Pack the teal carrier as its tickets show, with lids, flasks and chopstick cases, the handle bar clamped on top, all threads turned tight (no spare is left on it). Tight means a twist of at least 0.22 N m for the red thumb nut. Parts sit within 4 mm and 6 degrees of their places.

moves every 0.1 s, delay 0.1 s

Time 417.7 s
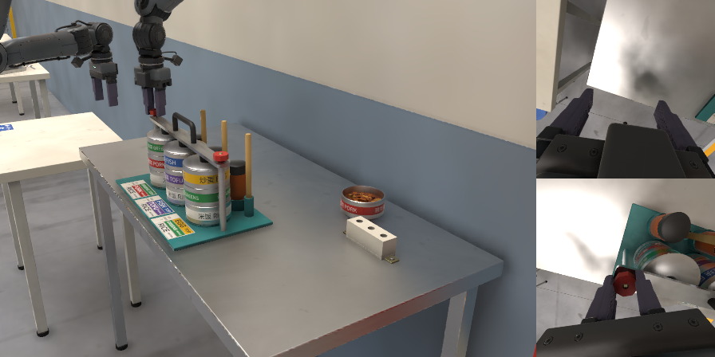C522 R420596611500600500580500439031e478487589 L367602670500600500566500425094e313553598

R500500500500551501500
R500500500500551501500e503512492
R500500500500551501500
R500500500500551501500
R500500500500551501500
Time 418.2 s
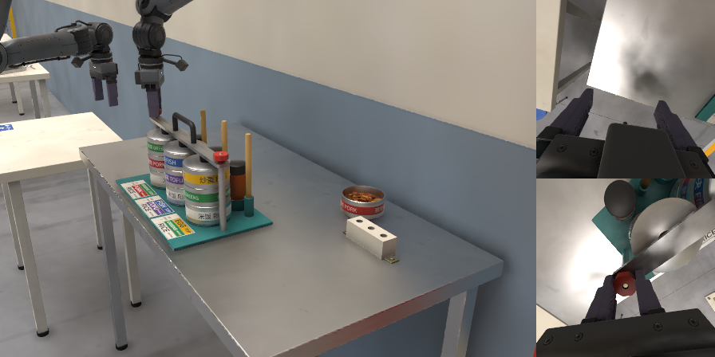C522 R420596611500600500493500400031e480495584 L367602670500600500566500425094e313553598

R500500500500551501500e502508494
R500500500500551501500e501497500
R500500499500551501500
R500500499500551501500e501500498
R500500499500551501500e501497500
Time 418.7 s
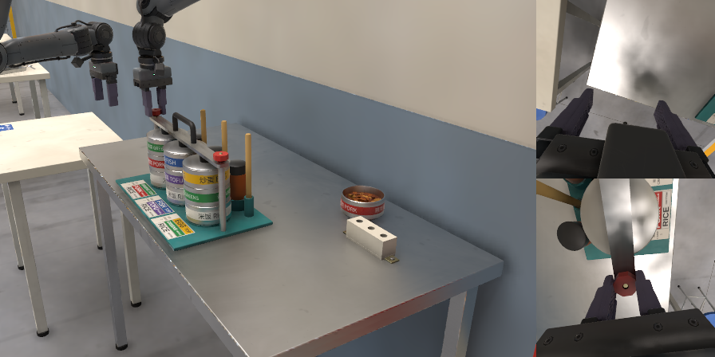C522 R420596611500600500413500450031e481499582 L367602670500600500566500425094e313553598

R500500499500550501500
R500499499500546501510
R500499499500529501500
R499499499500510501500
hold
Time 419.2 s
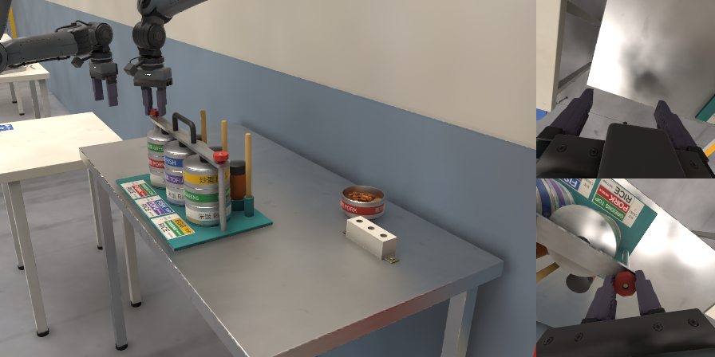C522 R420596611500600500405500531031e481502580 L367602670500600500566500425094e313553598

R500500500
hold
R500500500500500500500
hold
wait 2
R500501500500493500500e500495503
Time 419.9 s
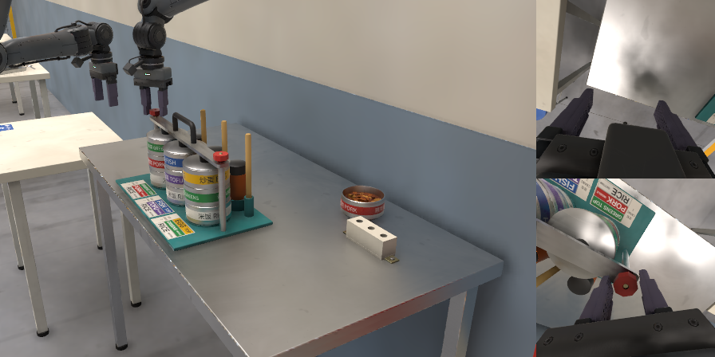C522 R420596611499600500405499532041e481502580 L367602670500600500566500425094e313553598

R500501500500484500500
R500500500500471500500
R499500500500458500500
R500500500500452500500e498487508
R500500501500451500500
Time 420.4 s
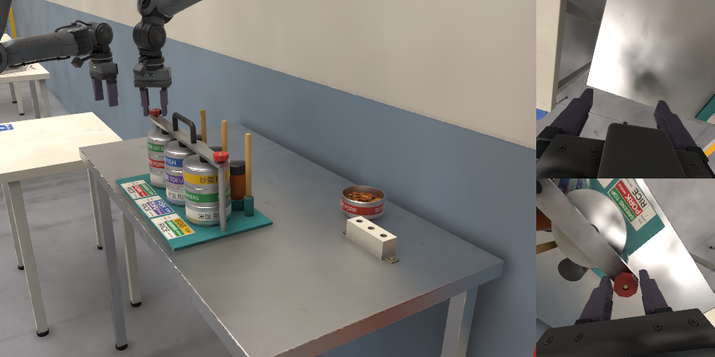C522 R420597611499600500402499479041e480497583 L367602670500600500566500425094e313553598

R500500500500451500500
R500500500501451500500e497486508
R500499500501451500500
R501499500500450500500
R500500500500451500500
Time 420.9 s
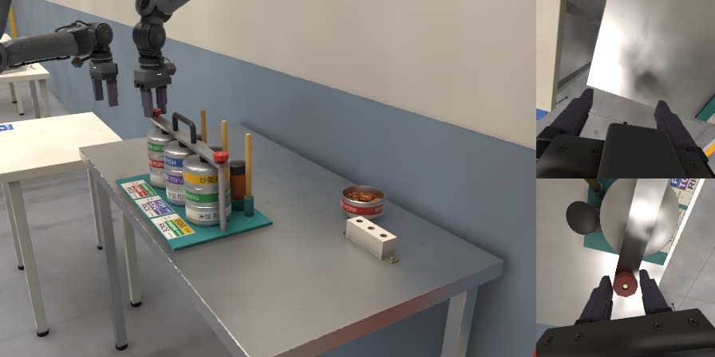C522 R420596611500600500460500408041e479489587 L367602670500600500566500425094e312553598

R500500500500451500500e495485509
R500500500500451500500
R500500500500451500500
R500500500500451500500e493483510
R500500500500451500500
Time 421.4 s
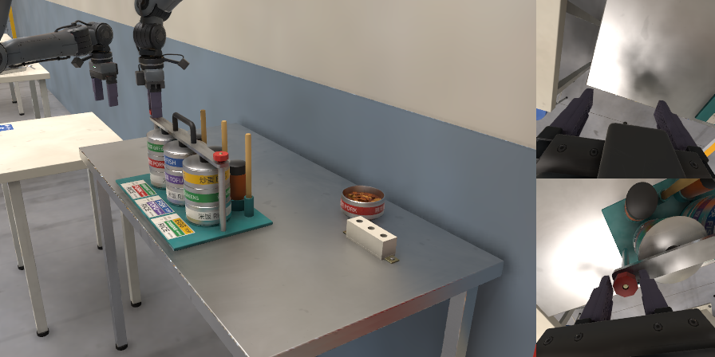C522 R420597611500600500543500409041e477484591 L367602670500600500566500425094e312553598

R500500500501451500500
R500500500501451500500
R500500500500451500500e498495503
R500500500500451500500e500499500
R500500500500451500500e502501499
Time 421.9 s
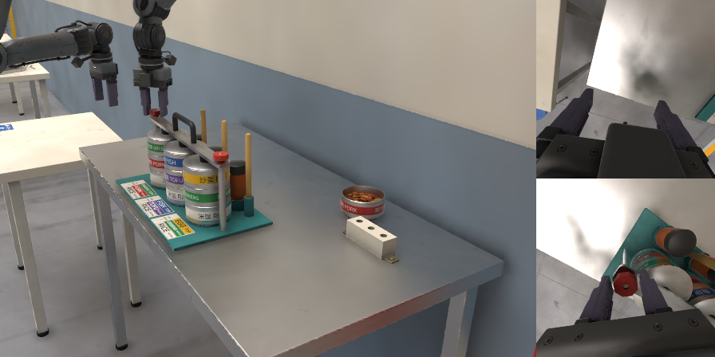C522 R420597611500600500598500482041e473477595 L367602670500600500566500425094e312553598

R500499500500454500460
R500500500500471500500
R500501500500490500500
hold
hold
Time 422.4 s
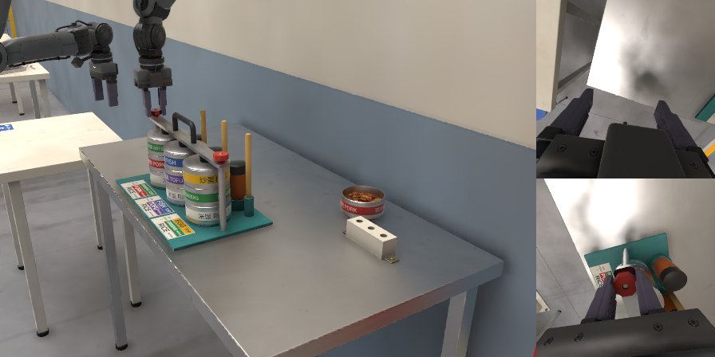C522 R420597611500600500590500544031e472476596 L368602670500600500566500425094e313553598

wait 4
R499500500
R498500500
hold
hold
R498500500500521501500
R498500500500543501500
R498500500500551500500
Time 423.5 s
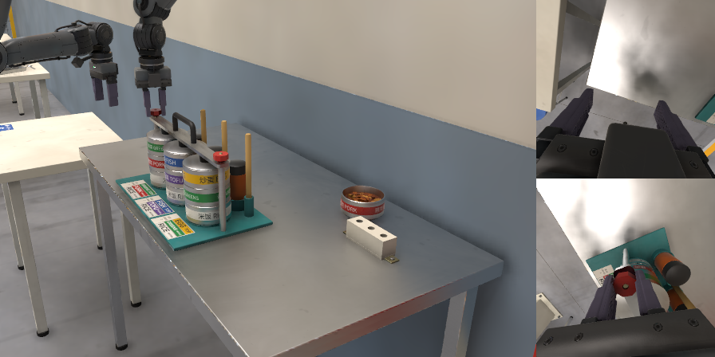C522 R420597611500600500597500523031e473477595 L368602670500600500566500425094e313553598

R499500500500551500500
R499500500500552501500e509513490
R499500500500549501500
R499500500500537500500
R499499500500524500500
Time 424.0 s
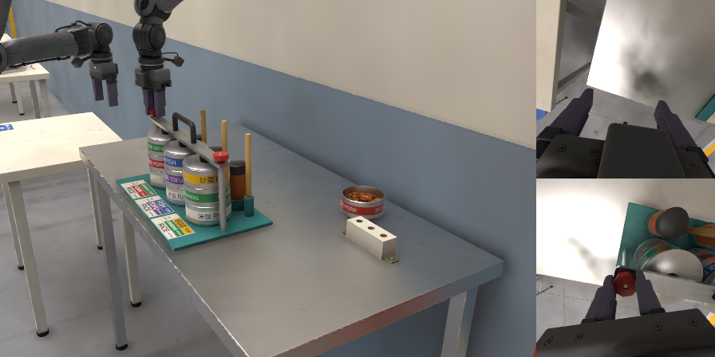C522 R420597611500600500576500436031e477485590 L367602670500600500566500425094e313553598

R499499500500518501500
R499499500500517501500
R499499500500517500500
R499499500500519500500
R499499500500531501500
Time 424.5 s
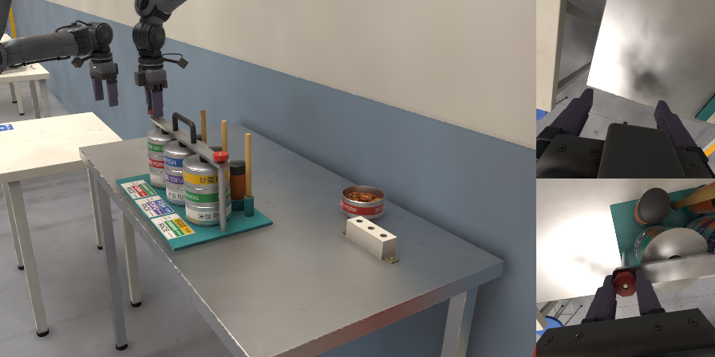C522 R420597611500600500549500413031e478489588 L368602670500600500566500425094e313553598

R499499500500542501500e503510493
R499499500500536501500
R499499500500524501500
R499499500500518501500
R499499500500516501500
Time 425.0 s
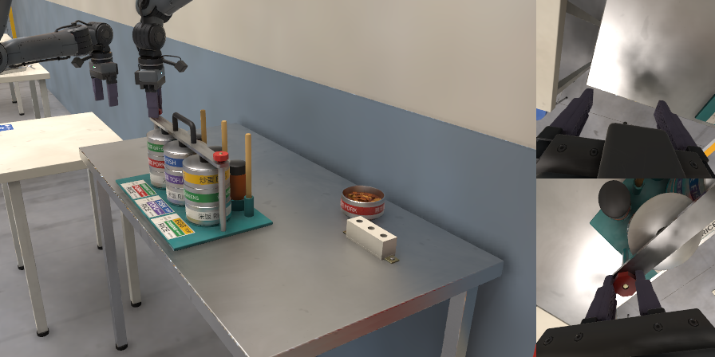C522 R420597611500600500489500401031e480494585 L368602670500600500566500425094e313553598

R499499499500516501500
R499499499500519501500
R499499499500532501500
R499499499500542501500e501509494
R499499499500535501500
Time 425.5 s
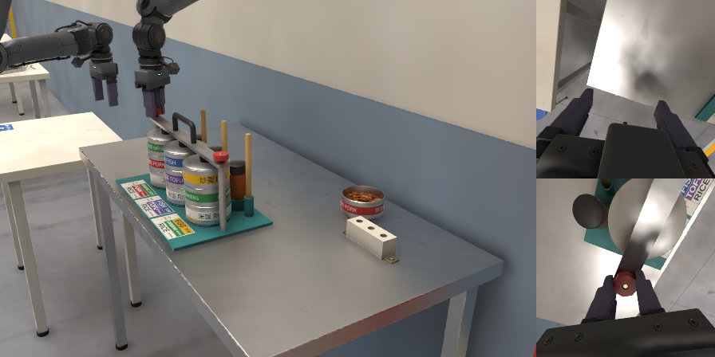C522 R420597611500600500447500415031e480498583 L367602670500600500566500425094e313553598

R499499499500523501500
R499499499500518501500
R499499499500517501500
R499499499500517501500e501495501
R499499499500517501500e500489505
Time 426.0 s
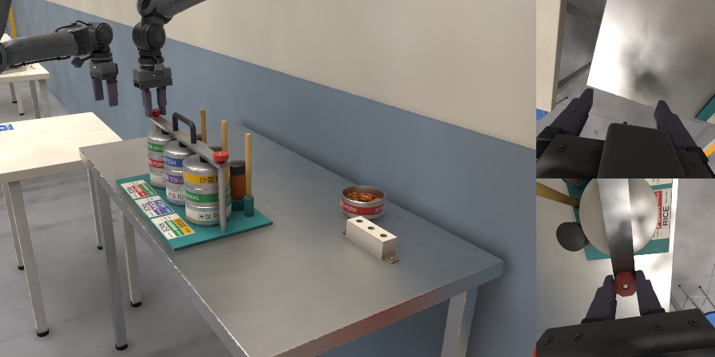C522 R420597612500600500416500445031e481501581 L368602670500600500566500425094e313553598

R499499499500516501500
R499499499500516501500
R499499499500517501500
R499499499500517501500
R499499499500517501500
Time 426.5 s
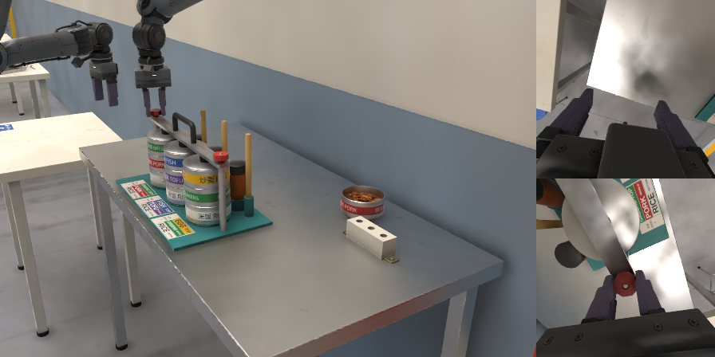C522 R420597612500600500403500475031e481500582 L368602670500600500566500425094e313553598

R499499499500519501500
R499499499500531501500e501504496
R499499499500540501510e501495501
R499499499500527501500
R498499499500510501500e501496501
